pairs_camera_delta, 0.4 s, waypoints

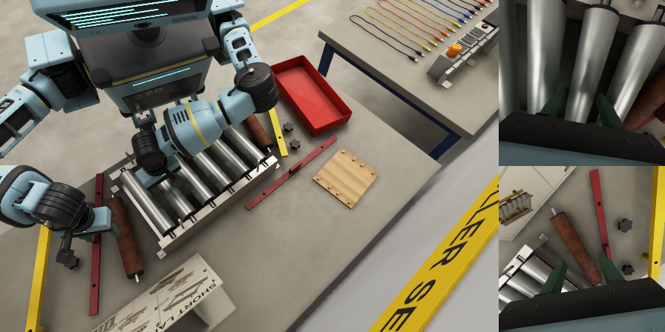R -380 178 770, -3 49 87, -98 14 -11, 58. L -255 60 913, -3 49 87, -75 56 -34, 58. Base. Camera 1716, 3 -49 -87

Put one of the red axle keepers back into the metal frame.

R: position x=-47 y=+37 z=+22 rotation rx=-0.2 ry=+4.1 rz=+7.3 grip=-24 | L: position x=+35 y=-19 z=-39 rotation rx=+0.1 ry=-2.7 rz=-4.9 grip=-24 | base forward=+0 left=+0 turn_left=+0.0
